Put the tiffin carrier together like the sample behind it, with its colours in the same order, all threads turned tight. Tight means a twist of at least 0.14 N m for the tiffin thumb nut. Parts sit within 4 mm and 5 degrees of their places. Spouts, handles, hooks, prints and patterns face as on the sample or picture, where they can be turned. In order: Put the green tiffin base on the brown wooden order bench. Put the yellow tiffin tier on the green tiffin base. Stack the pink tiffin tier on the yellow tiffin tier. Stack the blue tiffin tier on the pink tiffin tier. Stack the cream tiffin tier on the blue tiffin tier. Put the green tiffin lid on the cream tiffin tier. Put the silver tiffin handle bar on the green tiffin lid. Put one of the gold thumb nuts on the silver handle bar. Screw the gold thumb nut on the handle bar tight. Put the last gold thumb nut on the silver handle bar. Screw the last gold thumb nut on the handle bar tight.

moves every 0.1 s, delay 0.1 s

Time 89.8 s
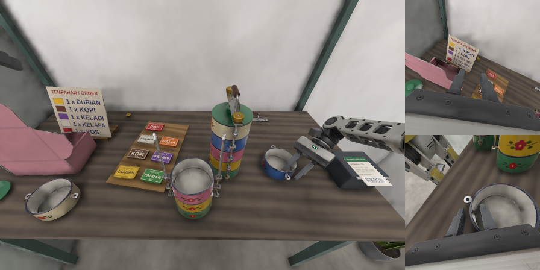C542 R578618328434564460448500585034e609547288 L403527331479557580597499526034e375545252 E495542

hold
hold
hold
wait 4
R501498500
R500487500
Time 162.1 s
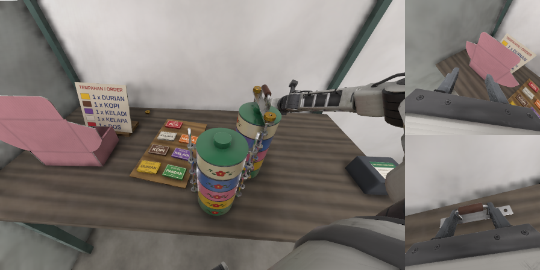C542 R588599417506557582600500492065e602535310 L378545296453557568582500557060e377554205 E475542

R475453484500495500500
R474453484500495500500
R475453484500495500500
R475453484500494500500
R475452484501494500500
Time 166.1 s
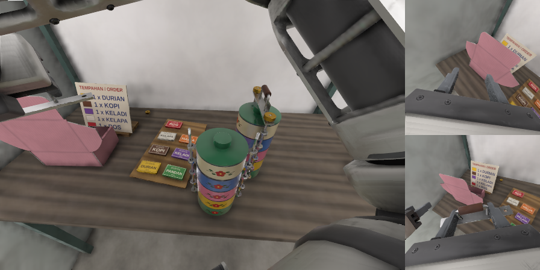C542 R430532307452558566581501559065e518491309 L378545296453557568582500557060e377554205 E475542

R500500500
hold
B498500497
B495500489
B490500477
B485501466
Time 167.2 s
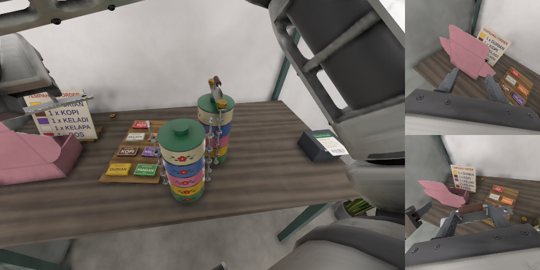C542 R431532307452558566581501559065e518491309 L378545297453557568582500557060e377554205 E475542

B467503423
R501500500 B466503422
B467502423
B468502427
B471502432
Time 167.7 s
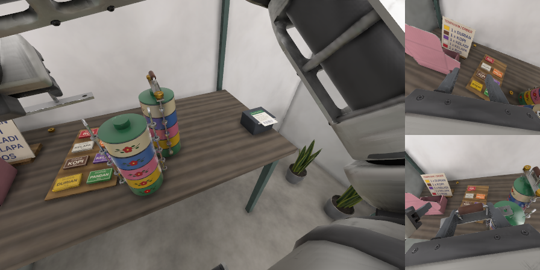C542 R431532308452557567581500558065e518491308 L378545297453557568582500557060e377554206 E475542

B473502438
R499500499 B477501446
B481501456
L499500499 B486500467
R498500500 B491500478
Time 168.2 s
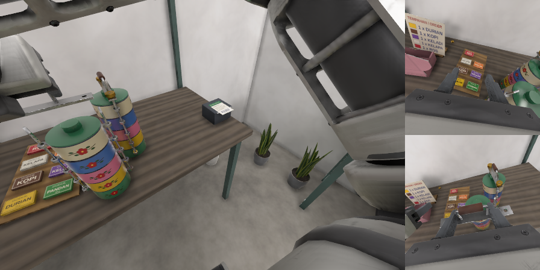C542 R431532307452557567581500558065e517491309 L378545296453557568582500557060e377554205 E475542

B496500490
R499500500500499500500 L499501500
hold
hold
hold
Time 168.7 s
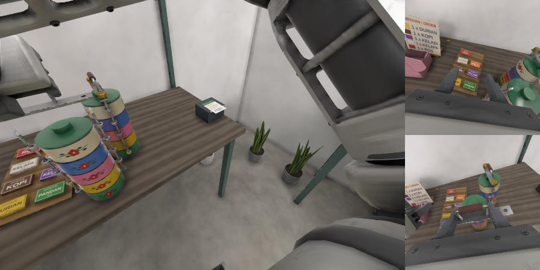C542 R430532307452557566581500559065e518491309 L378545296453557568582500557060e377554205 E475542

E505500
E526500
E555500
E581500
E589500
E574500
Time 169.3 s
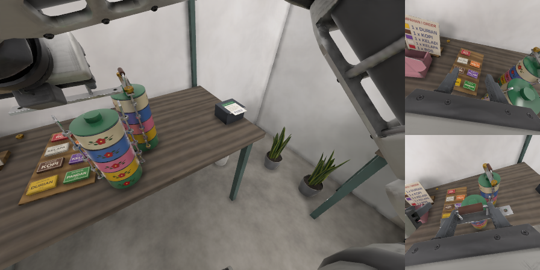C542 R455532324472557577594500534065e539491300 L401545328474557578595500532060e375554241 E491542

hold
hold
hold
hold
hold
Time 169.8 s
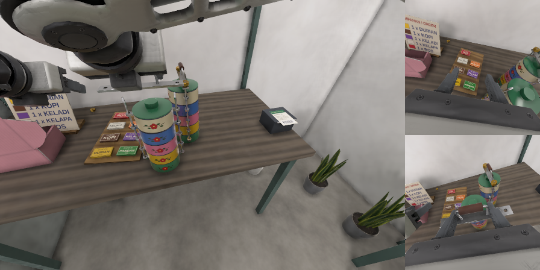C542 R470532330485557581598500519065e549491294 L418545342487557581599500517060e378554260 E500542

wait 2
B497500503
B486500514
B472499528
R498498496 L499498496 B463499536
L499498497 B466499533
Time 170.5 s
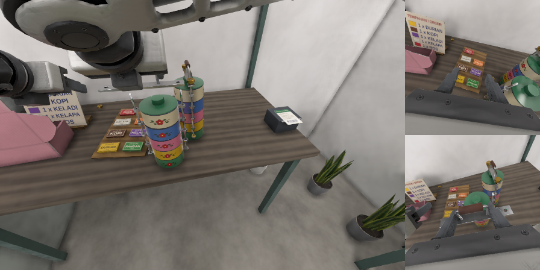C542 R470532330485557581598500519065e549491294 L418545342487557581599500517060e378554260 E500542

B480500520
R502501503 L501502503
hold
hold
L500499499
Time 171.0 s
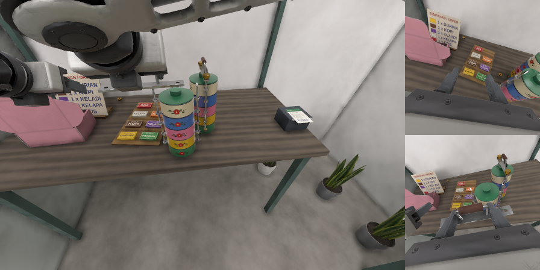C542 R470532330485557581598500519065e549491293 L418545342487557581599500516060e378554259 E500542

hold
hold
R506504507500501500500
R513509515500502500500
R519514524500504500500
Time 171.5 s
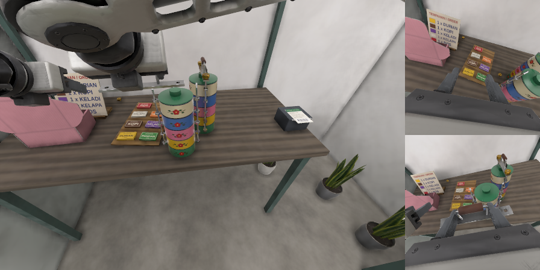C542 R472533332486557581598500517065e551492295 L418545342487557581599500517060e378554260 E500542

R523517529500505500500
R522516528500504499500
R519513523500503499500
R514510517500503500500
R510506512
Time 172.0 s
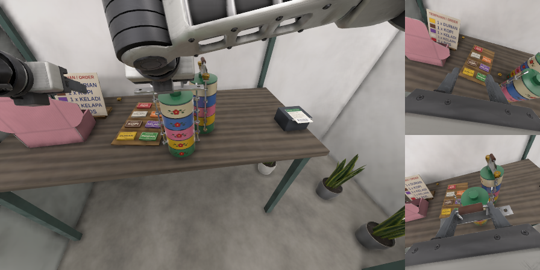C542 R482541345492557581599499511065e558498298 L418545342487557581599500516060e378554260 E500542

R505503506500501500500
hold
hold
hold
R497500510
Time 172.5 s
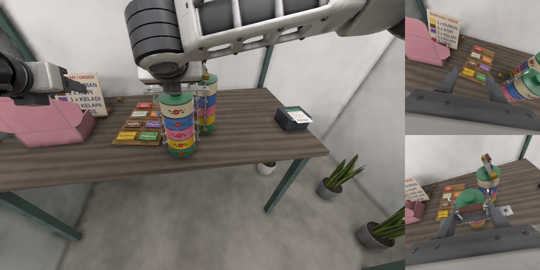C542 R484542348493557582600499509065e559498298 L418545342487557581599500517060e378554260 E500542

R494500522
R491500534
R490500540
R490502538
R491504532e485509503
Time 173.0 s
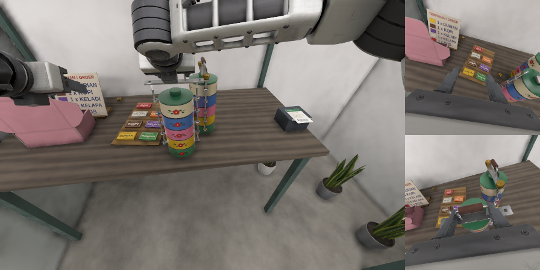C542 R480543365493558581600499509065e553504301 L418545342487557581599500517060e378554260 E500542

R494508520
R497510509
R500507503
R500502500
hold
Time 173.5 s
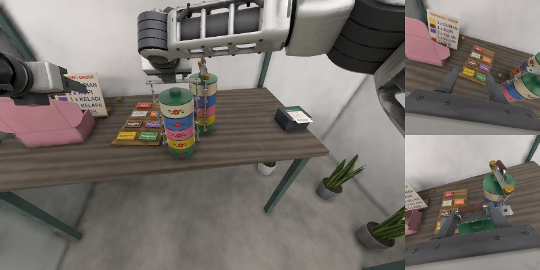C542 R478547371493557582600499509065e550506302 L418545342487557581599500517060e378554260 E500542

hold
R500500500
R500502500
R500504500
R500505500500500499500
R500505500
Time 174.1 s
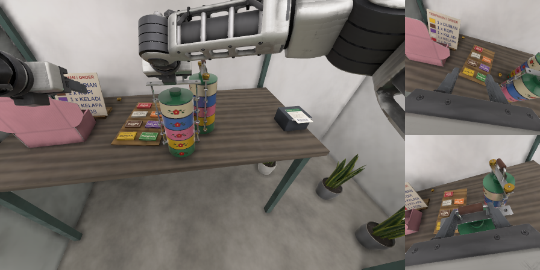C542 R478548371493557582600499509065e550507302 L418545342487557581599500517060e378554260 E500542

R500505500
R500505500
R500505500
R500505500
R500504499
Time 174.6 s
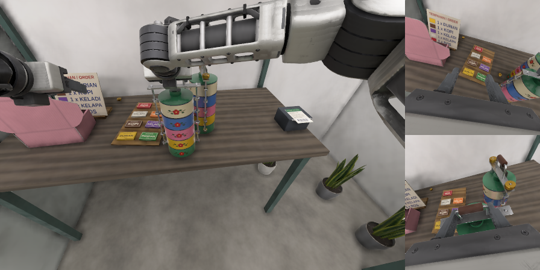C542 R478551371493558582600499509065e549509303 L418545342487557581599500517060e378554260 E500542

R500504499
R500505500
R500506500
R500500500500500500500
hold
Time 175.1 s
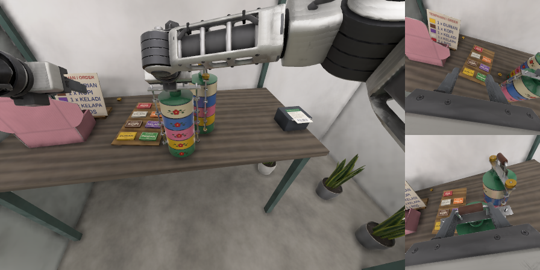C542 R478552371493557582600499509065e550509303 L418545342487557581599500517060e378554260 E500542

hold
hold
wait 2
R500500501499500499500
R500501502499500498500
R499501502
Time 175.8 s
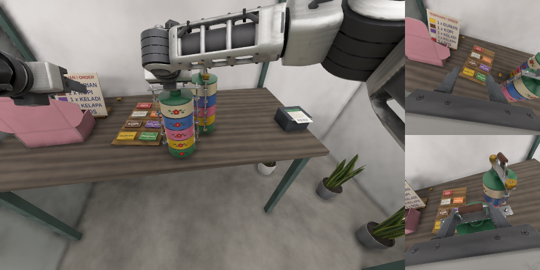C542 R478552371494558581600498509065e549509303 L418545342487557581599500517060e378554260 E500542

R498500499
hold
R500500498
hold
R501499498
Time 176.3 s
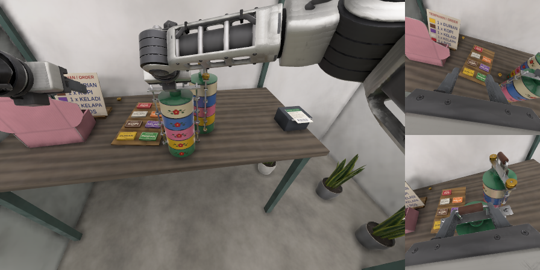C542 R478552371494558581600498509065e549509303 L418545342487557581599500517060e378554260 E500542

R502499499
R502500500
R501500501
R500500502
hold
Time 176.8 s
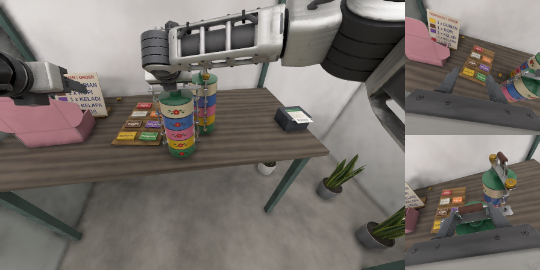C542 R478552371494558581600498509065e549509303 L418545342487557581599500517060e378554260 E500542

R499500501
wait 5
R500500501
hold
hold
hold
R500501500
R500503499500500501500
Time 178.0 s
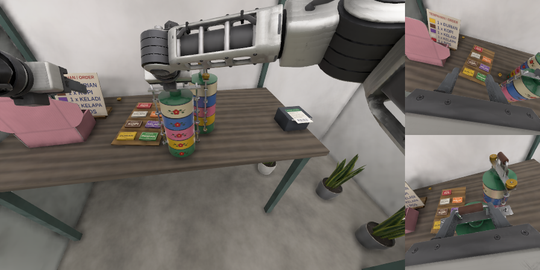C542 R478553371494558581600498509065e549510303 L418545342487557581599500517060e378554260 E500542

hold
hold
hold
R500502500500499500519
hold
R500502500499500499500
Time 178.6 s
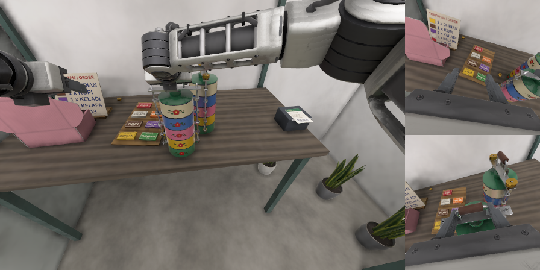C542 R478553371492557582600499510084e550510303 L418545342487557581599500517060e378554260 E500542

hold
hold
hold
R500494500
R499482500
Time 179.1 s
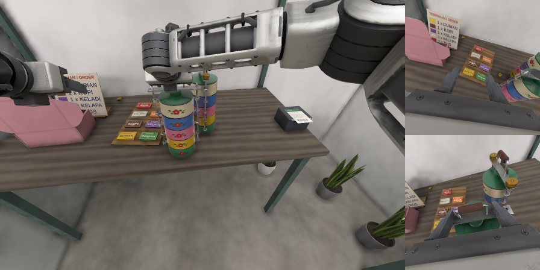C542 R478553371493558581600499509084e549510303 L418545342487557581599500517060e378554260 E500542

R501473492
R503472477500501500500
R509475465500503501500
R516482458500504500500e517477490
R525488459500504500500
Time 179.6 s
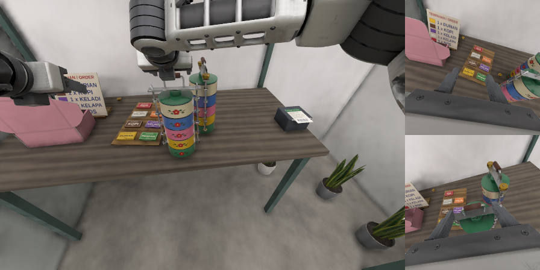C542 R482540358496558582600499506084e555500299 L418545342487557581599500516060e378554260 E500542

R535493465500504500500
R544497475500504500500
R550501484499504500500
R553504491499504500500
R554505496500504500500e546502486
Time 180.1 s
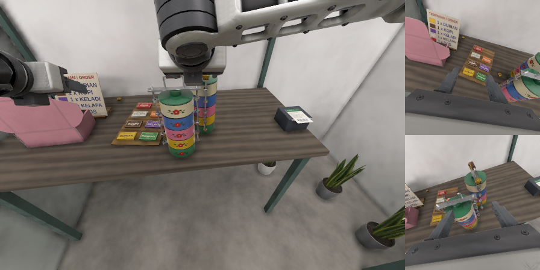C542 R502538345500558582600499500084e576496294 L418545342487557581599500516060e378554260 E500542

R554505498500504500500
R553505498499504500500
R552506498499503500500
R552506498500503500500
R553505498500504499500
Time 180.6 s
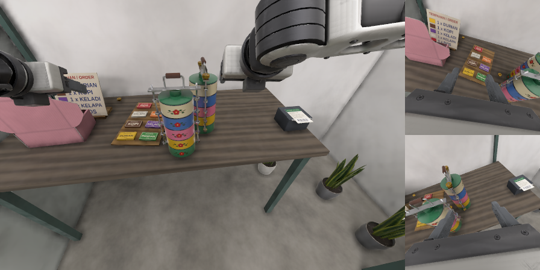C542 R531540344505558581600500494084e601502283 L418545342487557581599500516060e378554260 E500542

R553504498500504499500e539515469
R552505498500503500500e537517465
R552505498500503500500
R552505498500504500500
R552504498500504500500
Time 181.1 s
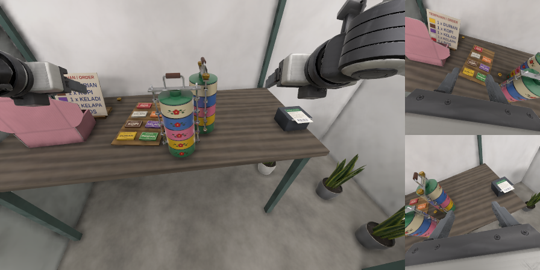C542 R562543343511557581599500487084e620513264 L418545342487557581599500516060e378554260 E500542

R549504498500503500500
R543504499500502500500
R534504499500502500500
R525502499500502500500
R515501499
